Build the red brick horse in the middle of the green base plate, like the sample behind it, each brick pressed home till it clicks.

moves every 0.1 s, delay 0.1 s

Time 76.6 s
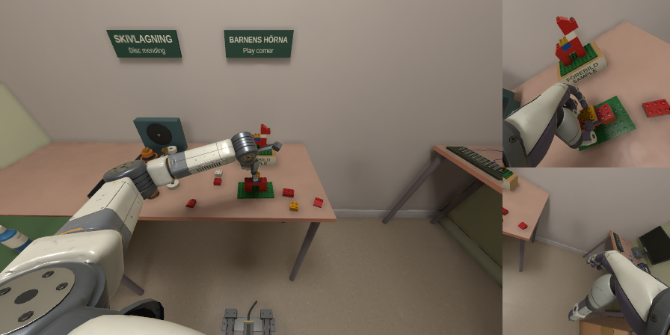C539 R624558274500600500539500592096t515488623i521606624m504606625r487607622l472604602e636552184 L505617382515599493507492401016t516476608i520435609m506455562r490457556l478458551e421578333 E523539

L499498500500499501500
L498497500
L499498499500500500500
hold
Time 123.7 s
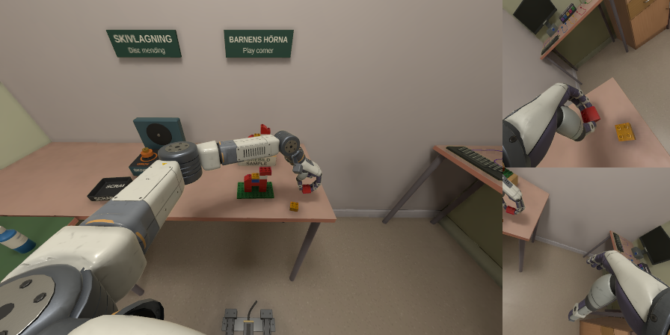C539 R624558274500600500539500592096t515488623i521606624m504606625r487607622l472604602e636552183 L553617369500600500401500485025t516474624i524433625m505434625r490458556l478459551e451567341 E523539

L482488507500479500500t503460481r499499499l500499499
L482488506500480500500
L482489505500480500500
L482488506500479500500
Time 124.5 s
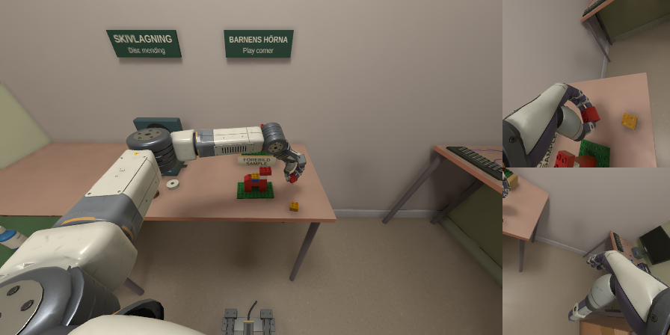C539 R624558274500600500539500592096t515488623i521606624m504606625r487607622l472604602e636552183 L538608374500600500425500434025t515474624i524433625m505434625r489457555l478458551e438558340 E523539

L482488506500480500500
L482488506500479500500e491490498
L482488506500479500500e495489499
L481488506500480500500
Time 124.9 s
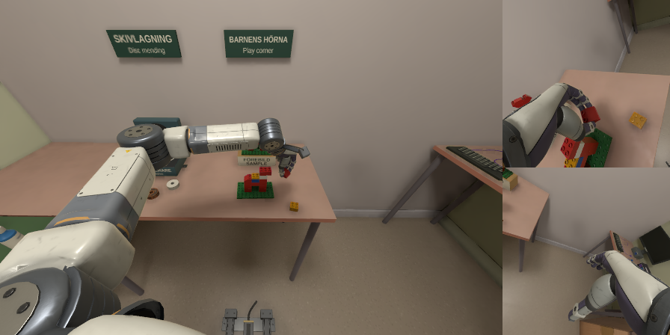C539 R624558274500600500539500592096t515488623i521606624m504606625r487607622l472604602e636552183 L531603376501600500446500416025t515474624i524433625m505434625r489457555l478458551e435554340 E523539

L481489506500480501500
L480488507500480501500
L479489508500480500500
L477491508500480500500
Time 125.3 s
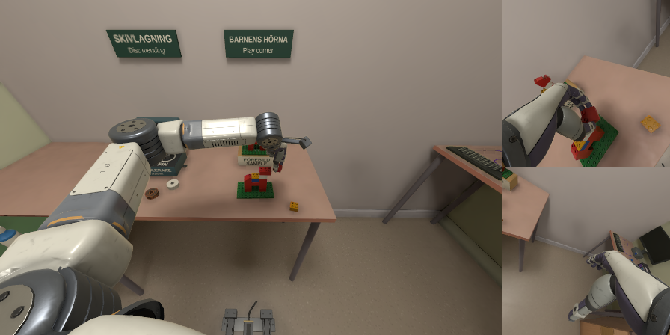C539 R624558274500600500539500592096t515488623i521606624m504606625r487607622l472604602e636552183 L523598379500600500471500404025t515474624i524433625m505434625r489457555l478458551e433552339 E523539

L476493508500480500500
L478499507500481501500e497495499
L482507507500482501500
L488512505500487501500
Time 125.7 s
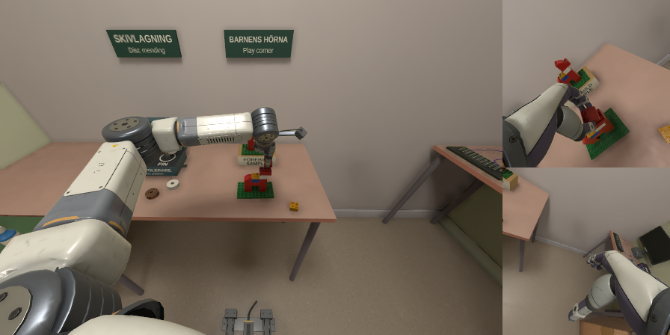C539 R624558274500600500539500592096t515488623i521606624m504606625r487607622l472604602e636552183 L515597381500600500494500400025t515474624i524433625m505434625r489457555l478458551e431551339 E523539

L494514502
L498510500500498500500
hold
L500501500
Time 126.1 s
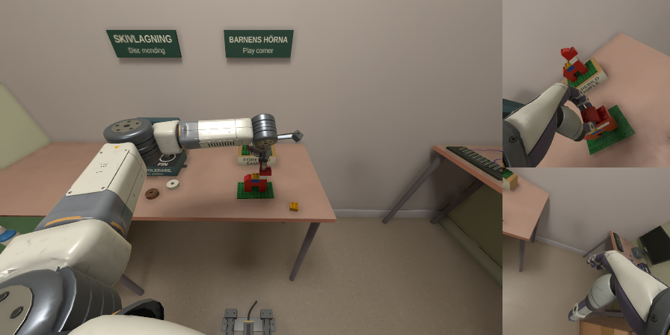C539 R624558274500600500539500592096t515488623i521606624m504606625r487607622l472604602e636552183 L513602382500600500503500400025t515474624i524433625m505434625r489457555l478458551e431553339 E523539

Lt503460482m500522490
hold
L500500500499500501500
L502499500499499506500
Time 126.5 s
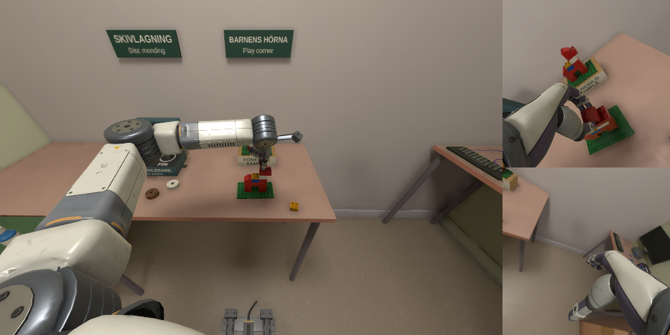C539 R624558274500600500539500592096t515488623i521606624m504606625r487607622l472604602e636552183 L513602382500600500503500400025t514474624i524434625m505434625r489457555l478458551e432553339 E523539

L503498501499498512500
L505499501498497517500
L505499501497497519500
L505499500497496520500
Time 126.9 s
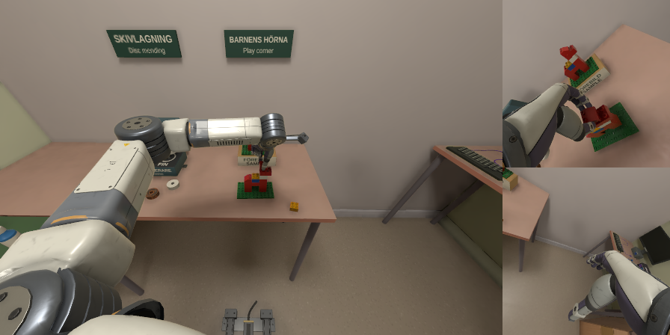C539 R624558274500600500539500592096t515488623i521606624m504606625r487607622l472604602e636552183 L513601382480598497507498400025t514474624i524434625m505434625r489457555l478458551e443550341 E523539

L504499501497496519500
L505499501497496519500
L504500501497497519500e541492498
L505501501496497520500e542490495
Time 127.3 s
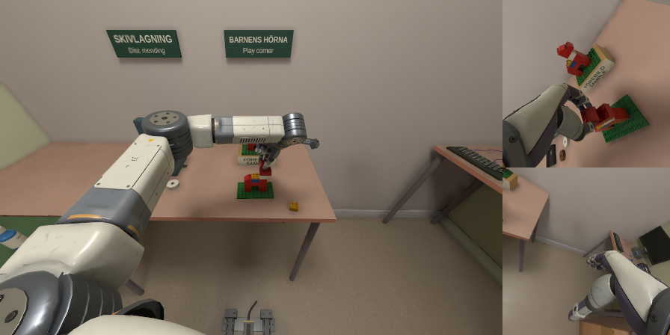C539 R624558274500600500539500592096t515488623i521606624m504606625r487607622l472604602e636552183 L514601382455589491513496401025t514474624i524434625m505434625r489457555l478458551e458548341 E523539

L504501501496497519500e541489493
L504500501496497519500e540494491
L503500502496497519500
L504501502495496519500
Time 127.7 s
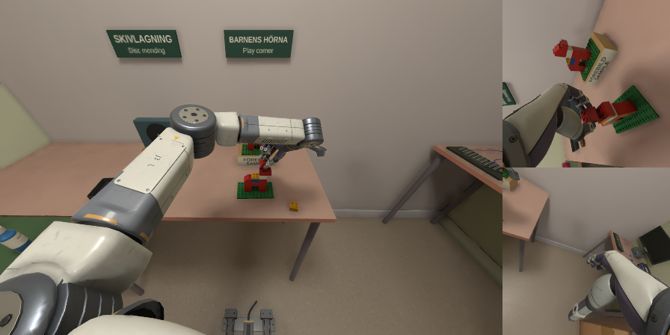C539 R624557274500600500539500592096t515488623i521606624m504606625r487607622l472604602e636552184 L515600383434574483518494402025t514474624i524434625m505434625r489457555l478458551e475545338 E523539

L504502501495496518500
L504503500496497515500
L503503500497498512500
L501503500498499507500
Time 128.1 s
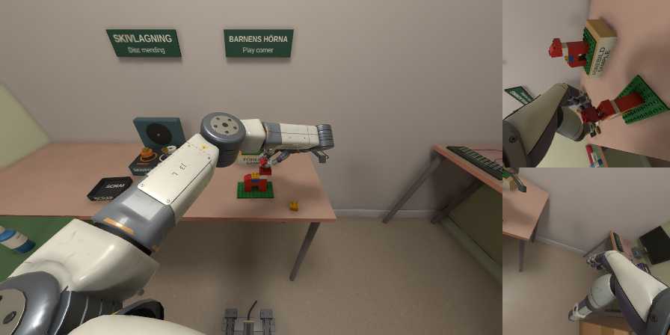C539 R624557274500600500539500592096t515488623i521606624m504606625r487607622l472604602e636552184 L516600382422557476525492403025t514474624i524434625m505434625r489457555l478458551e488550333 E523539

hold
hold
hold
hold
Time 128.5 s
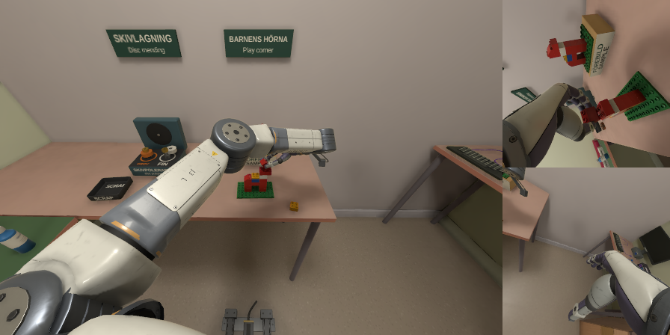C539 R624557274500600500539500592096t515488623i521606624m504606625r487607622l472604602e636552183 L516600382420555475525492403025t514474624i524434625m505434625r489457555l478458551e490551333 E523539

L501501500502504501500
L502502499504507502500
L502503497507511504500
L502503496510514505500
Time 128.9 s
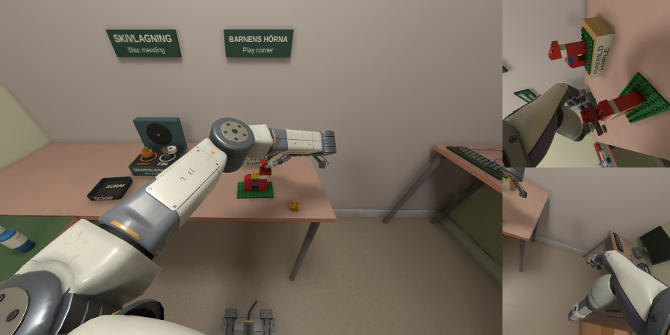C539 R624557274500600500539500592096t515488623i521606624m504606625r487607622l472604602e636552183 L516601383418554482519496402025t514474624i524434625m505434625r489457555l478458551e488550334 E523539

L502504495511516506500
L503505495511517506500
L502506495511517506500e495493502
L501507495511517506500
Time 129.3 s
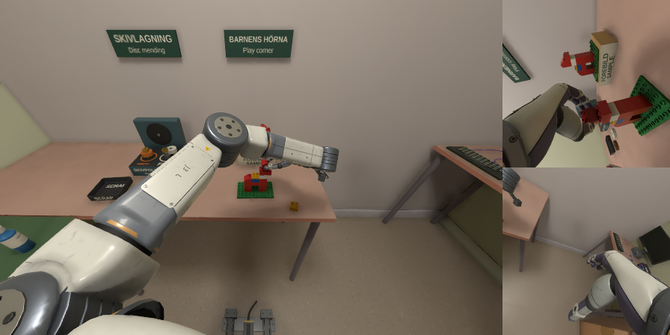C539 R624557274500600500539500592096t515488623i521606624m504606625r487607622l472604602e636552184 L517601382412547512494514401025t510473624i524434625m505432626r489457555l478458551e484547335 E523539

L500508495511517506500t509461482m500524488
L500509496510516506500
L500509496510516505500t512462483i497520493m501526488
L499510497510516505500
